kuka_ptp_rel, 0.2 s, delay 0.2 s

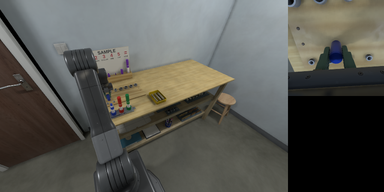R joints 1 52 65 0 63 0, 668 -77 870, 0 0 -100, -2 -100 0, 26. Torso joints 421. Base. Camera -92 -39 1471, 67 -35 -65, -46 -89 0

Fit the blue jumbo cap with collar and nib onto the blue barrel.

PTP_REL {A1 0.01, A2 -4.32, A3 2.43, A4 0.00, A5 1.89, A6 -0.02}
GRIP(1.0)
